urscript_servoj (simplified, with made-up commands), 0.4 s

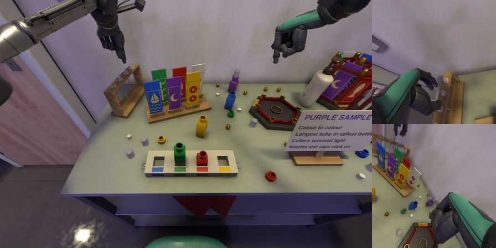R joints 105 60 -81 85 94 -68 -4, 602 -283 1063, 0 0 -100, 87 49 0, 0, tips 21 44 80, 17 48 125, 6 43 74, -10 40 66, -22 39 60. L joints 101 27 -83 53 58 -76 55, 728 247 1014, -1 0 -100, -89 -46 1, 33, tips 15 -23 125, 24 -70 125, 6 -70 125, -10 -41 66, -22 -39 60. Torso joints 230. Base. Head 0 40. Camera 145 0 1278, 66 0 -75, 0 -100 0
right: servoj([1.8250, 1.0451, -1.4077, 1.4854, 1.6484, -1.1906, -0.0661])
right: rq_move(255)
right: set_thumb([0.021, 0.044, 0.080])
right: set_index([0.017, 0.048, 0.125])
right: set_middle([0.006, 0.043, 0.074])
right: set_ring([-0.010, 0.040, 0.066])
right: set_little([-0.022, 0.039, 0.060])
left: servoj([1.7641, 0.4736, -1.4505, 0.9247, 1.0074, -1.3278, 0.9562])
left: rq_move(169)
left: set_thumb([0.015, -0.023, 0.125])
left: set_index([0.024, -0.070, 0.125])
left: set_middle([0.006, -0.070, 0.125])
left: set_ring([-0.010, -0.041, 0.066])
left: set_little([-0.022, -0.039, 0.060])
set_torso([0.230])
set_base([0.000, 0.000, 0.0000])
set_head([-0.0004, 0.7053])

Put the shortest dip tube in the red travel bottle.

right: servoj([1.8244, 1.0455, -1.4074, 1.4847, 1.6497, -1.1905, -0.0672])
left: servoj([1.7306, 0.4138, -1.4554, 0.7892, 0.9792, -1.2714, 0.9543])
left: rq_move(168)
left: set_middle([0.006, -0.071, 0.126])
left: set_little([-0.021, -0.039, 0.060])
set_base([0.000, 0.000, 0.0001])
